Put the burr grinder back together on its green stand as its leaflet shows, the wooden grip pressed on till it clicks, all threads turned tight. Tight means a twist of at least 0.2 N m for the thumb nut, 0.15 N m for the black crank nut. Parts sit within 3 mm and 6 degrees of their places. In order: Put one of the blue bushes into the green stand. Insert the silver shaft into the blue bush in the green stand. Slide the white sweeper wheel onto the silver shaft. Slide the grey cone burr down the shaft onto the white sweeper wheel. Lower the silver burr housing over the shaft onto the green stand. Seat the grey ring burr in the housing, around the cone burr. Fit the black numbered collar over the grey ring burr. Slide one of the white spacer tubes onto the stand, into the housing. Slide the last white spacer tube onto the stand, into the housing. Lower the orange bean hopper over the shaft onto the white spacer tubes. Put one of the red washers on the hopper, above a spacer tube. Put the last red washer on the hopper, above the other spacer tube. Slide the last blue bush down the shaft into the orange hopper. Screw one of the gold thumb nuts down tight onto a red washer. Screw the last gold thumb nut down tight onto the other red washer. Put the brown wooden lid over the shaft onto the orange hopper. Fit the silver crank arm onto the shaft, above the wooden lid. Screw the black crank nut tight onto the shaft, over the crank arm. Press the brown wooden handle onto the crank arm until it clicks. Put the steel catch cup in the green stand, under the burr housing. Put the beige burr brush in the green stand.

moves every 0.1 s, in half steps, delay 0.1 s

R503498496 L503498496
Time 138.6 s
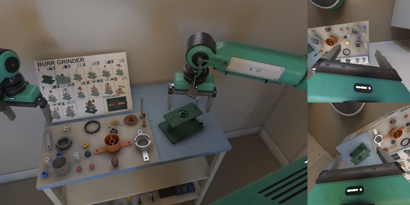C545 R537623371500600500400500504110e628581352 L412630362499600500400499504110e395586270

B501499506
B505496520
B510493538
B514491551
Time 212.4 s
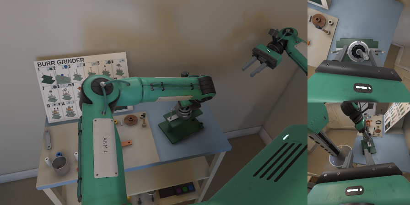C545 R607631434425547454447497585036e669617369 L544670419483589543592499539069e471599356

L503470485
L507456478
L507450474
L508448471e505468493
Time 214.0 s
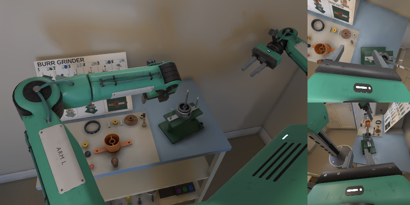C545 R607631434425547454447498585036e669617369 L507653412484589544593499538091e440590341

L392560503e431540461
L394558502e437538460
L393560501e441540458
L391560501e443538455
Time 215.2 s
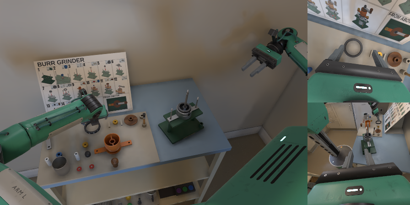C545 R607631434425547454447498585036e669617369 L439692413484589543593499537091e406613312

L486506498
L497498499
hold
hold
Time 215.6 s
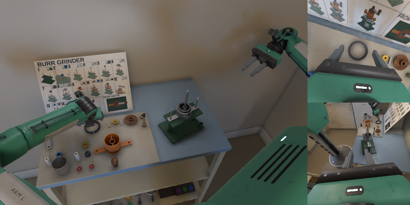C545 R607631434425547454447497585036e669617369 L435694413484589543593499537091e405614310

hold
hold
L504498498
hold
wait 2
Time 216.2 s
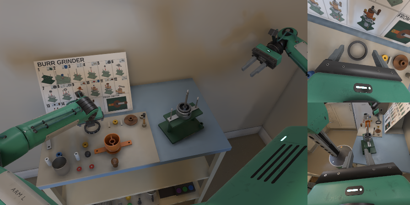C545 R607631434425547454447498585036e669617369 L436694413483589543593499537091e405614311

Re495494503 L499520498e505504511
L497540499e508512516
L499542498
L501532497
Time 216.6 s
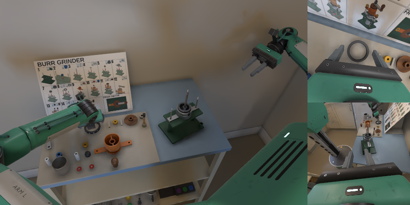C545 R607631434425547454447497585036e669616368 L435700413483589543593499537091e406615312

L500512500
hold
L501498497
L501498497500502500460
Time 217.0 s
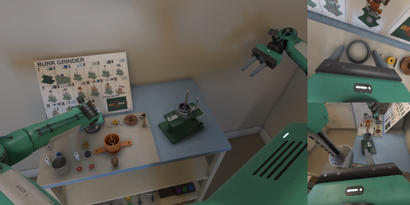C545 R607631434425547454447497585036e669616369 L436703414483589543593499537091e406617313

L499498498500500500460
L499498498500500500460
L501498497500500500490
L501498497500500500490
L501498497500500500490
hold
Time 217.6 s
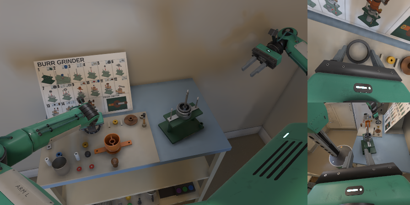C545 R607631434425547454447497585036e669616369 L436703413484589543593499537074e406617313

hold
hold
L499498498
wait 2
L501476497
L506454499
L538438499
L573434499e521468528
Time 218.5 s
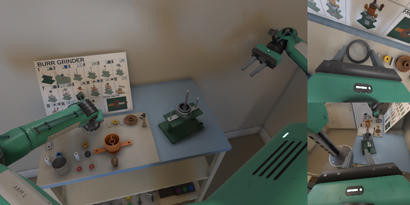C545 R607631434425547454447498585036e669616369 L437697414484589543593499537074e406616312

L597432500e532462542
L604434501
L608434501
L606434500
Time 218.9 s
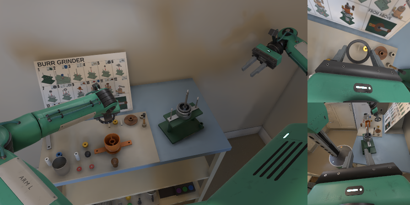C545 R607631434425547454447498585036e669617369 L458682415484589543593499537074e411608319

L605436499
L608434501e558462552
L606436502e565460552
L606434500e567464549
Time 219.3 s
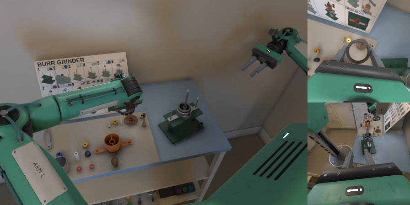C545 R607631434425547454447497585036e669616369 L482668416484589543593499537074e421601329

L606434500e571468547
L606434500e576466544
L604434501e579466541
L606436500e584468538
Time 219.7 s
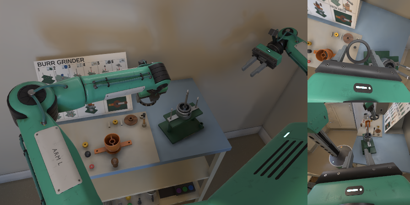C545 R607631434425547454447497585036e669616368 L505654417484589543593499537074e436592339

L606434500e587470534
L605436499e589472529
L606438500e596472525
L601452500
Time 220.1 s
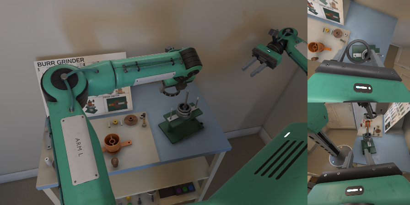C545 R607631434425547454447498585036e669616368 L529640418484589543593499537074e455584347

L576498500
L544546498
L515572499
L502576499
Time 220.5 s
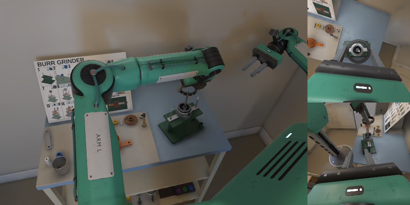C545 R607631434425547454447497585036e669616369 L544644418484589543593499537074e470584352

L496574497e505536513
L498572496e506534512
L500562496e508534512
L499550498e507530510
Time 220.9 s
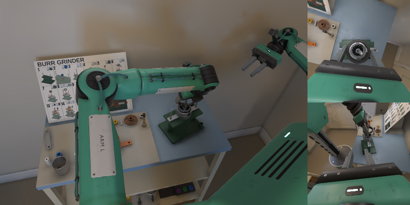C545 R607631434425547454447497585036e669616368 L544660418484589543593499537074e470592354

L496530497
hold
hold
hold
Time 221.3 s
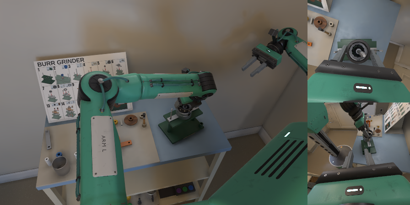C545 R607631434425547454447497585036e669616368 L544665418484589543593499536074e470596355

hold
L499498498
hold
L497498499
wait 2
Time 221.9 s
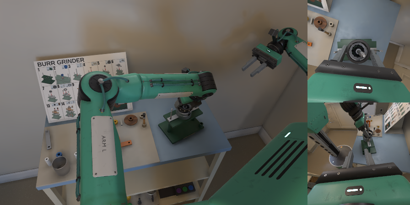C545 R607631434425547454447497585036e669616368 L544665419484589543593499537074e470596355

L498498496
hold
L498500496
L499504498
L499508498
L499508498
L498508496
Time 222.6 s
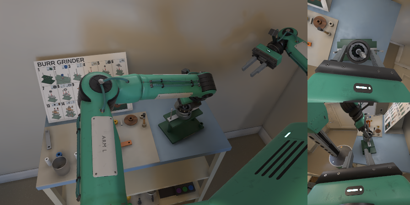C545 R607631434425547454447497585036e669616368 L544667419484589543593499537074e471596356

L498508496
L498508496
L499508498
L499506498
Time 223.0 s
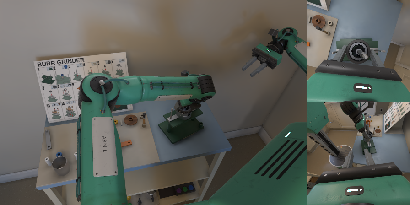C545 R607631434425547454447497585036e669616368 L544669418484589543593499536074e471598356

hold
hold
L499498498
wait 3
L498498496500500500511
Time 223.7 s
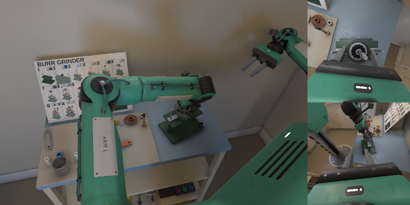C545 R607631434425547454447498585036e669616369 L544670419484589543593499537074e471598356

hold
hold
hold
L499492494
L502476486
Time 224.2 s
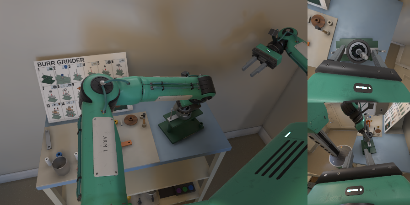C545 R607631434425547454447497585036e669616368 L544670419484589543593499536085e471598356

L504458478
L507450474
L508446471
L507448474
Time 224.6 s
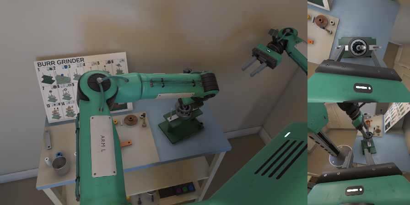C545 R607631434425547454447497585036e669616368 L545662415484589543593499536085e470594355

L502440477e499466489
L489424483e492458484
L463426481497498499460
L425464471492500497460
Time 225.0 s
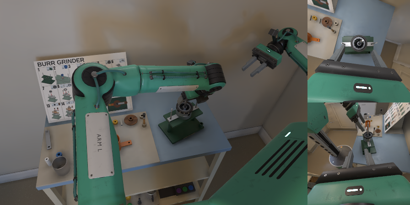C545 R607631434425547454447497585036e669616369 L546649410484589543593499537085e469586352

L394504464488500495460
L384532462487500496476e393524467
L386544461487500496500e400526461
L391546461487500496500
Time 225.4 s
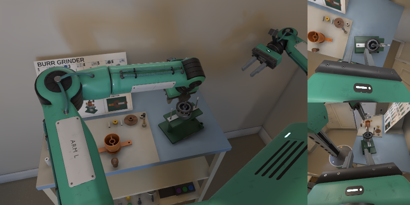C545 R607631434425547454447498585036e669616369 L526647403487592537593499537032e449586345

L391546461487500496500
L386546461487500496500
L386546461487498496500e413536439
L388546460489498496500e422532434
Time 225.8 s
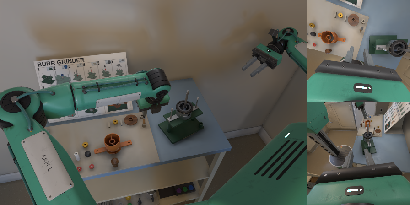C545 R607631434425547454447497585036e669616368 L502658395490596528593499536032e427594333

L391546461489500496500e426534430
L389546462487500496500e432538427
L389544462487500496500e437536424
L389544462487500497500e448532428
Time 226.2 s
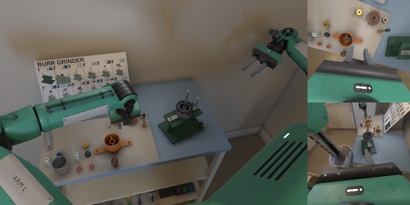C545 R607631434425547454447497585036e669616369 L477668386494598519593499537032e410601316

L391544461489500496500e454532427
L392544463488500495500e458534427
L390544464487500496500e465530430
L392544463487500497500e474526439
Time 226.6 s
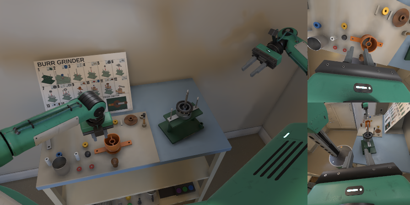C545 R607631434425547454447497585036e669616369 L453678378497599510593499537032e399609299

L402540467490500498500e480520447
L427530474492500497500e488512463
L452518481
L478506491
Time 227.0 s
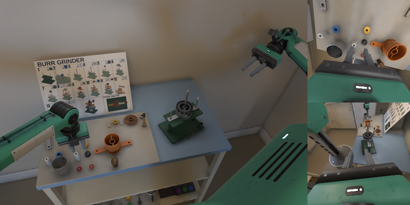C545 R607631434425547454447498585036e669617369 L432687371500600502593499537032e395613286

hold
hold
hold
hold
L502498499
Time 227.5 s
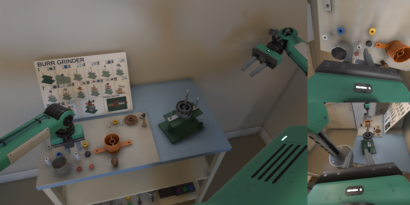C545 R607631434425547454447498585036e669617369 L430688370500600502593499537032e395614284

L504498498
hold
hold
L501522497
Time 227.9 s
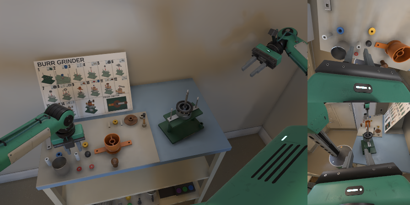C545 R607631434425547454447498585036e669617369 L430688370500600502593500537032e395614285

L501544497
L499546498
L500534500
L502518499500500500500
